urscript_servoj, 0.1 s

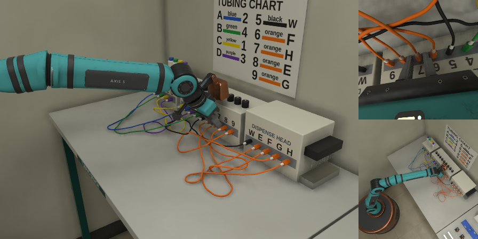R joints 26 25 76 14 45 -23, 949 -393 915, 58 -9 -81, 17 99 1, 24. Camera 196 -1045 1384, 61 68 -42, 73 -68 -3
servoj([0.4559, 0.4378, 1.3225, 0.2471, 0.7802, -0.4088])
rq_move(200)

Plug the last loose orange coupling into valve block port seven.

servoj([0.4559, 0.4381, 1.3206, 0.2426, 0.7896, -0.4049])
rq_move(187)
